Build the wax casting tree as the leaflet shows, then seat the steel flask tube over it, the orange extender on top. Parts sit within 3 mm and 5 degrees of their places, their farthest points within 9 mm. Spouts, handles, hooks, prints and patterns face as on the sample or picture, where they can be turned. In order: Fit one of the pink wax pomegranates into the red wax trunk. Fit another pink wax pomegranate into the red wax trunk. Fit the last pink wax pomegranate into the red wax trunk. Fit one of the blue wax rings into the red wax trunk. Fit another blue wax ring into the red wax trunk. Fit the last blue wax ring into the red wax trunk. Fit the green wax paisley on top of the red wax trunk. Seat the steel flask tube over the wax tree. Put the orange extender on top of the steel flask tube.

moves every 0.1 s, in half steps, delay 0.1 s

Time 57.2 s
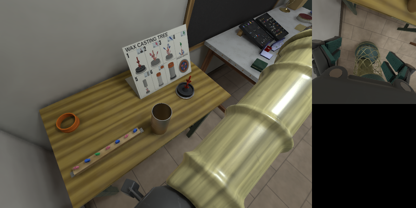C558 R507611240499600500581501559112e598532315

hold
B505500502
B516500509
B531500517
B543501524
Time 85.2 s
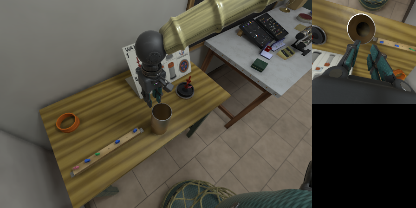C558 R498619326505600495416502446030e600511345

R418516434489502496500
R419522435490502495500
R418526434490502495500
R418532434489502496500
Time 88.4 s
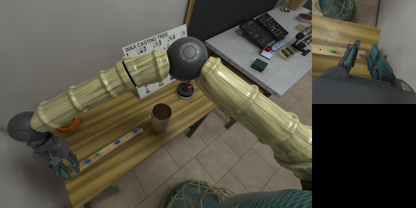C558 R427652267520591463413499451030e524566326

R501532502
R501530502
R500526500
R500516500
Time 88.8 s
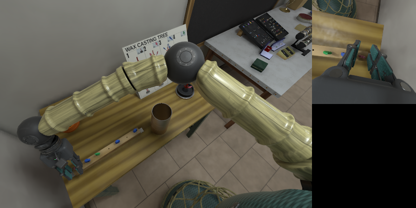C558 R427660268519591464412499452030e523571327

hold
hold
R500498500498500501485
hold
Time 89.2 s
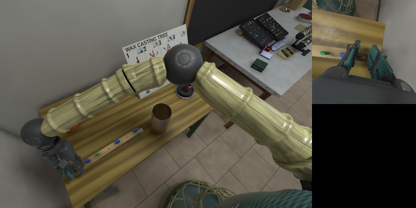C558 R427661268519591464412499452030e523571327

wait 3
R502500499500500500494
hold
hold
R500478500
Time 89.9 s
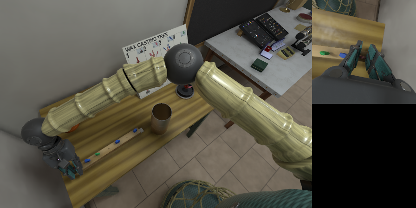C558 R427661267518591463412498452020e523571327

R503456503502502499500
R511436519504508499500
R526432539506516500500
R541444562508526501500
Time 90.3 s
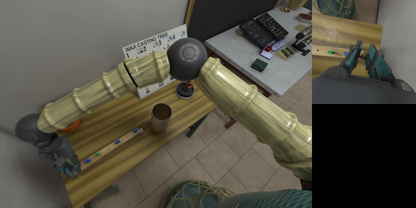C558 R428653269518592464411499454020e526566328

R553462579510532499500
R557474586510534499500
R557480586513534499500
R557484586513534499500
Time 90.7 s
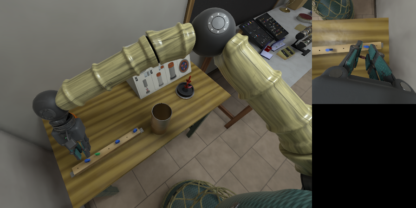C558 R438644285509594467403501476020e541552339

R558486587513536499500
R558488587513536499500
R557488586513534499500
R558488585514534498500
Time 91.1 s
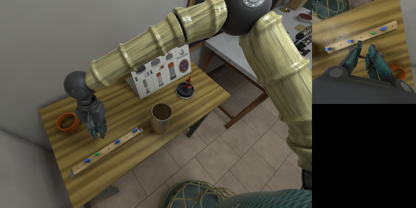C558 R451641304501597475400502503020e558540346

R561488585513536497500e565446504
R564492582513536497500
R566494578513536497500
R567496577512536495500
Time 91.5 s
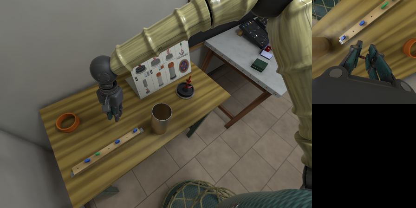C558 R466639325496599485406501533020e576527349

R570498574510534494500
R575502573510534494500
R578504570512536492500
R579504566511536491500
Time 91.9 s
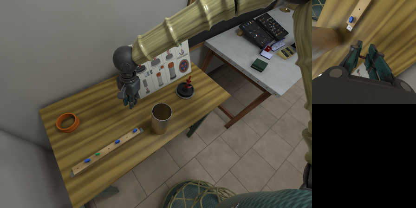C558 R480639339497600493416501555020e585521349

R579506563509536489500
R582510561509534489500
R584512559509534489500
R587512560509536489500
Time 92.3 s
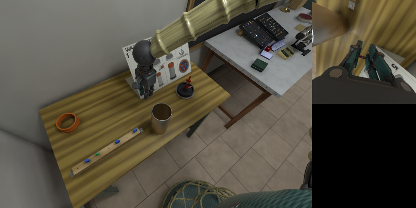C558 R500641355503600500437502578020e597513346

R585512558508536488500
R585512558508536488500
R585514558508534488500
R583514555508534488500
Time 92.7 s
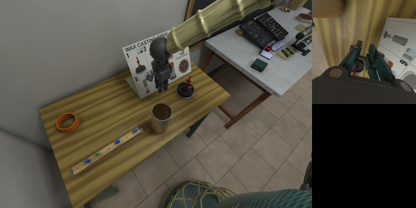C558 R517643367510599503458501591020e602511345

R577514552506532489500
R568516547508528491500
R557520538506522492500
R540526524503514495500
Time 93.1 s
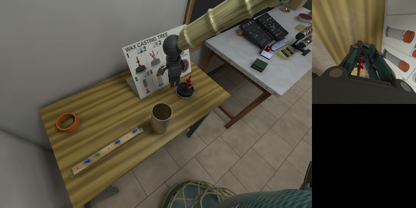C558 R534647378518598505481499598020e606509345

R522532510
R508522503502502499500
hold
hold
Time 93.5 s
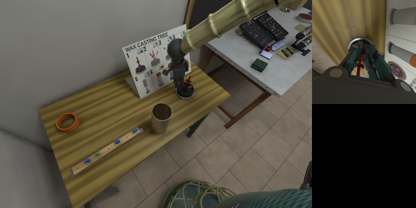C558 R540653382521598505488498599020e605511346

hold
hold
hold
hold
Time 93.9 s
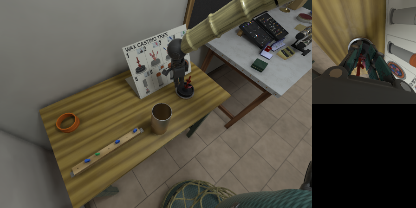C558 R540652382521598505488498599020e605511346

R499500498
R497500500
hold
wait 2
R507506499500498500500
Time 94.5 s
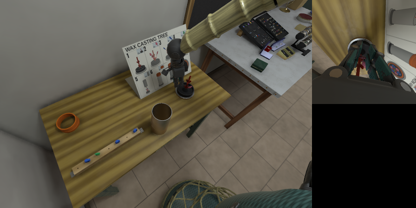C558 R540652382521598505488498599020e605511346

R513512499
R514514501500498500500
R511510501
R508510501
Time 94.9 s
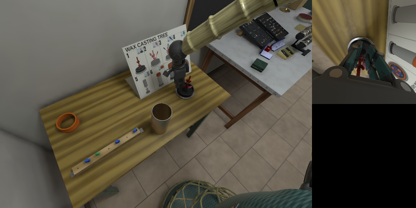C558 R542655382521598505486498599020e606511347

R507508499
R504506499
hold
hold
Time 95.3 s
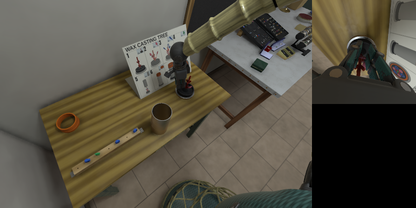C558 R543656382521598505486497599020e606512347

hold
R504506499
R507510499
R510512499
R510512499
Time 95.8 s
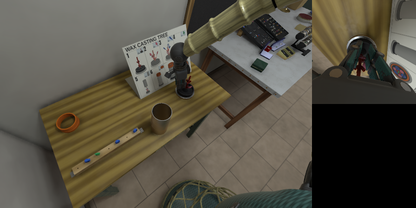C558 R544657383521598505486497599020e606512348

hold
R507508499499500498510
R507506499
R504500499
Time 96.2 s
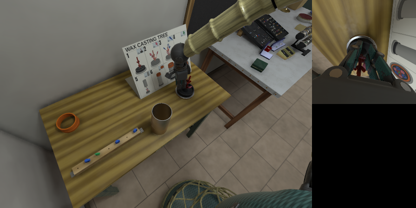C558 R545658382521598506486497599024e606512348

hold
hold
hold
hold
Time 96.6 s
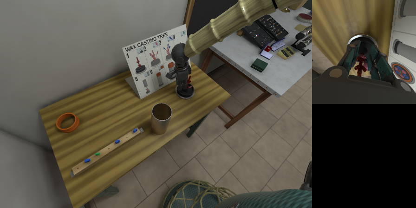C558 R545658382521598505486498599030e607512348

R500480500
R496456498
R481436487500498503500
R462430475498494507500
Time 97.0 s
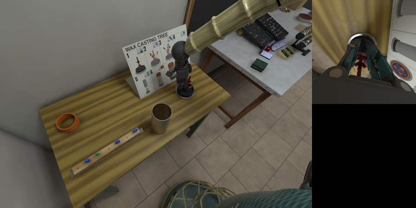C558 R545653383521598505486498599030e609510346

R437444462496490511500
R420462451496490514500
R410476446495488515500
R409482444495488515500
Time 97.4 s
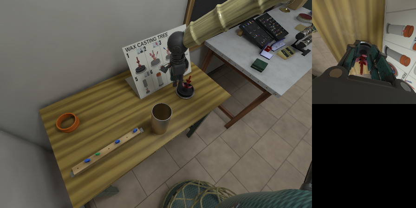C558 R533641375513599504480498598030e611506342

R409486442495488515500
R410490440495488518500
R409494436495488518500
R414496432493486517500
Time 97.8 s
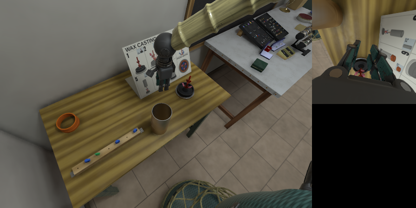C558 R513638362501600502471499596030e605507342

R418500428492486518500
R421502425492488518500
R424506420492488518500
R429510416492486518500
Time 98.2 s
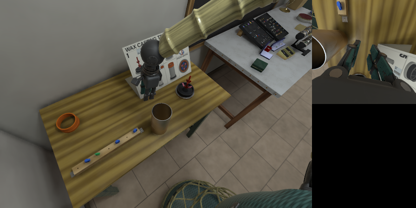C558 R493637345488599496461499592030e595510342

R435514414492486518500
R439518410490488516500
R442520407490488516500
R445524407490488516500
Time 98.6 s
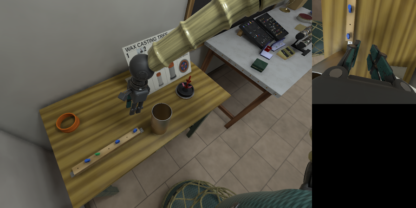C558 R480640328478597489453499588030e588512342

R446524409492488515500
R449524412491488514500
R456522422491488514500
R465522435492490512500
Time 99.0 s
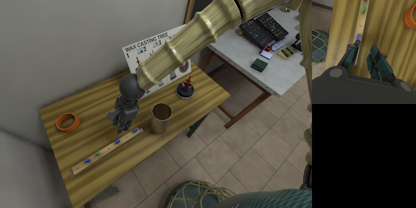C558 R467645306469593480444499583030e575518341

R476524454
R485526471497498505500
R492516485
R500506497498498501500
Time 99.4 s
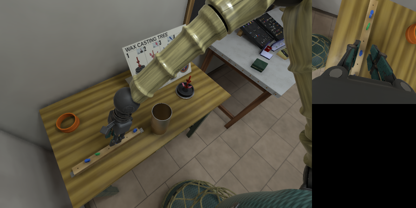C558 R462650297465591476441499581030e569521340

R501500502
hold
R499502498
R499512498
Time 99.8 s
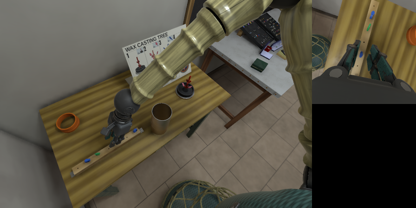C558 R462650297465590475440499580030e570522341

R497520497499500498500
R497524497
R499524498
R502522499
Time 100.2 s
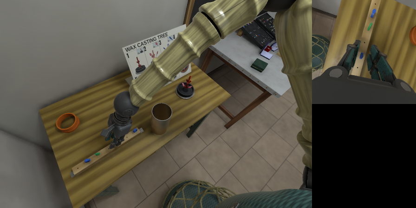C558 R462655297466590475440500580030e567525341

R502520499
R500512500
hold
hold
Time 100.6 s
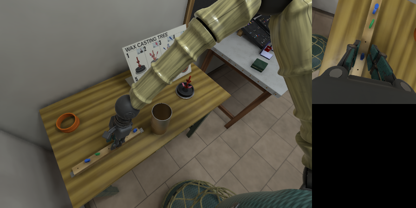C558 R462658297466590475440500580030e565526341

R500500500500500500476
hold
hold
hold
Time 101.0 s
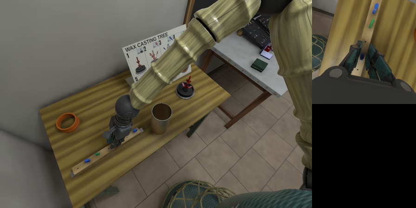C558 R462658297466590475440500580009e565526341

hold
hold
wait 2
R500480500
R504462507
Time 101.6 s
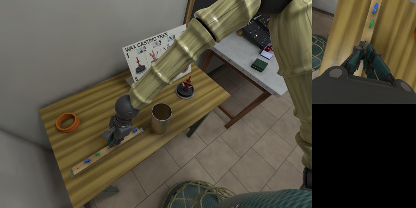C558 R462657297466590475440500580009e566525341

R518454532496500498500
R531454560492500494500
R540460582488500492500
R542466588486500491500
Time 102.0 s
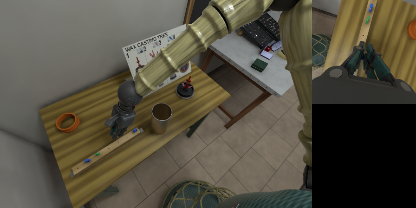C558 R468647309469590470441506580009e582528352

R542468588488500489500
R542468588489500491500
R545472588488500492500
R547474590486500491500
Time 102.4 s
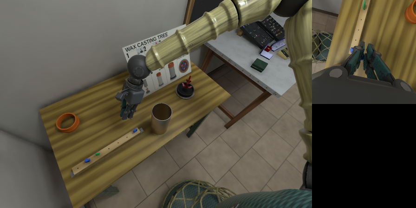C558 R478640328474589462442517579009e599537364

R551476588488500489500
R553478584488500489500
R557480580488500489500
R560482580488500489500
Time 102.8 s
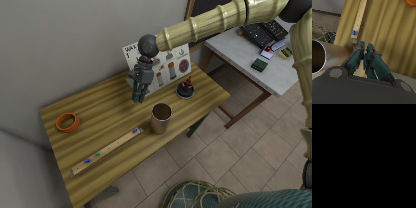C558 R488636345480587455443527578009e610542368

R564486579489498491500
R567490577489498491500
R572492573488500489500
R575494570488500489500
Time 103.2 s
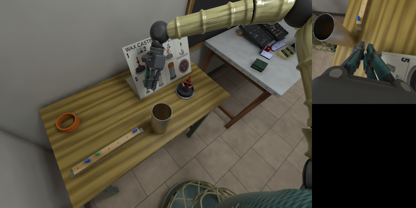C558 R503633362486583447445538574009e621547372

R578498567489500488500
R581500565488500489500
R581500562489500491500e545526509
R581502562489500491500
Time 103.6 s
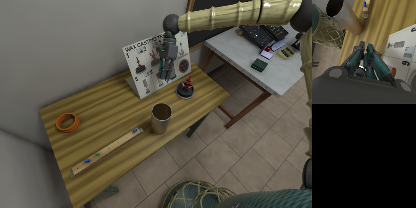C558 R522633379492578438449550570009e635553374

R578504559491498489500
R574508555491498489500
R564510545492500491500
R556514536493500492500
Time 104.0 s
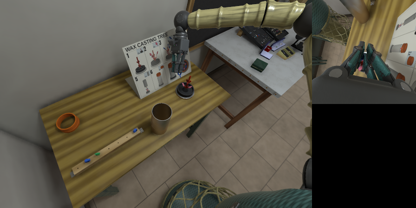C558 R539634391496574433452558566009e642557375

R536522519495498494500
R518528505
R504520499
hold
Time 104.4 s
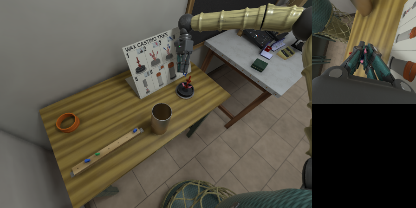C558 R544639394499572431453561564009e643560376

hold
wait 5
R499498498
hold
R500498497
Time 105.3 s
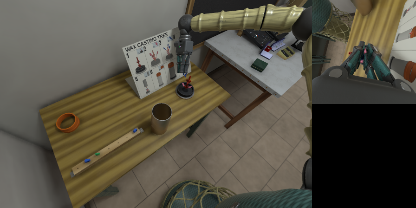C558 R544639394499572431453561564009e643560376

hold
R502500496
R505506490
R506508489501500502500
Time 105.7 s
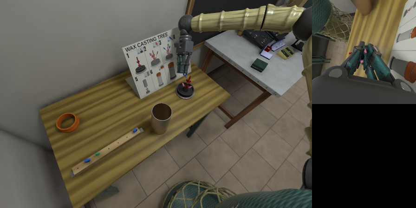C558 R544639393499572431453561564009e643560376

R508508491
R506506492
R502508493
R502508493
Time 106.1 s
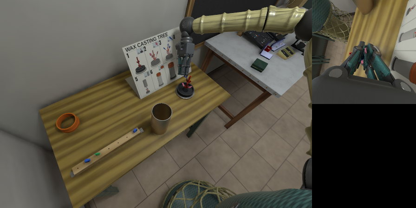C558 R546641392498573431452560564009e646560375

hold
hold
hold
R502504496
R503508492
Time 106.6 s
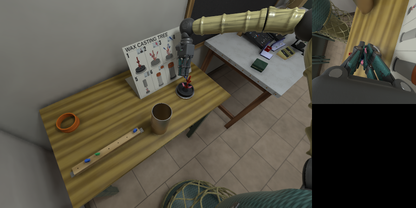C558 R546642391498573431452560564009e646561375

R505510490
R505510490
hold
R505510490499500498507
R505508490
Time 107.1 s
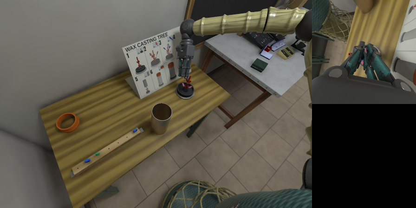C558 R546643390498573432452559565009e646561375

R505504490
hold
hold
hold
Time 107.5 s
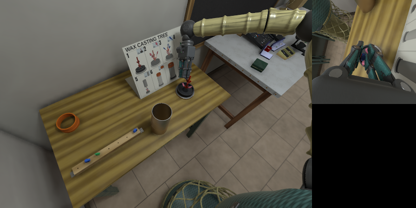C558 R547644389499573431452560564016e647561375

hold
hold
R497488508
R495474515500500500514
R493460517e496494498
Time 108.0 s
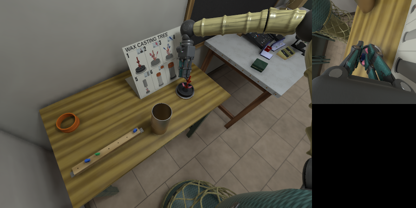C558 R547643390499573431452560564016e647561375

R489450509500496500500
R477450489501484504500
R460458466501472507500
R451468453501466507500
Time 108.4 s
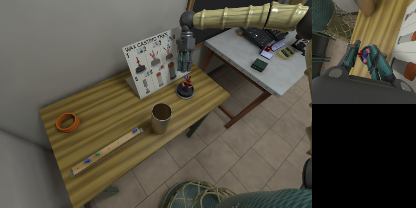C558 R544633392501573431448559562030e644558375

R451476450501464507500
R454484450502464509500
R452486449502464509500
R454486447501464507500
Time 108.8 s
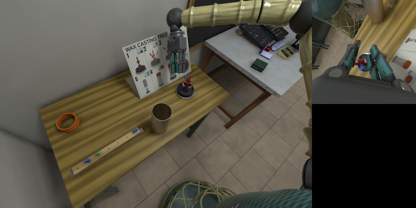C558 R534627381515574435430555546030e632553374

R453486446501464507500e445492498
R452488449501464510500
R454490450501464510500
R452490449502464509500
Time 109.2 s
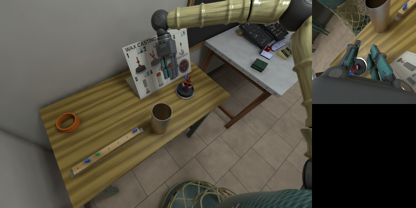C558 R522624369529577443415548523030e617550373

R451490447501464507500
R451488447501464507500
R452490449501464510500
R454492450501464510500
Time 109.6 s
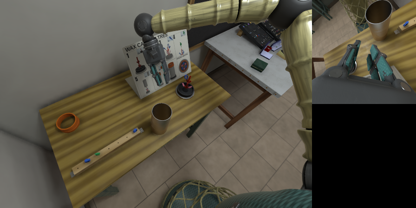C558 R512622357539579453410543499030e604547370

R455494449499466508500
R452496449499466508500e441500485
R451498447498464507500e440504483
R452500449498464507500e439502482
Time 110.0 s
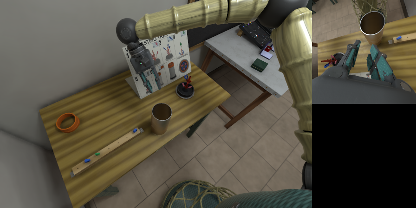C558 R502621346545582465411537474030e591547366

R452502449498464507500e440502480
R452504449497464508500
R452506449495464507500
R454510450494464505500
